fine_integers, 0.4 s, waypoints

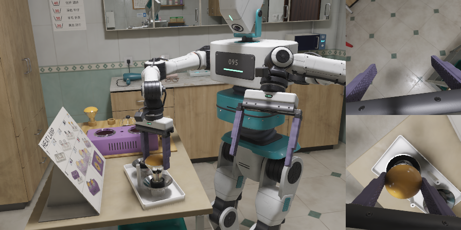R 541 8 126, 0 0 -100, 27 -96 0, 78. L 491 403 269, 47 18 -86, 35 -94 0, 128. Base. Camera 1114 874 625, -57 -76 -30, -79 61 -4
54091,837,12577,31098,4350,3,7787,49067,40281,26911,-28964,-5242,-7887,12800,0,0,0

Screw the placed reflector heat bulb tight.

54084,817,12453,30036,-9445,37,7195,49045,40272,26936,-28962,-5243,-7890,12800,-2,-4,-5
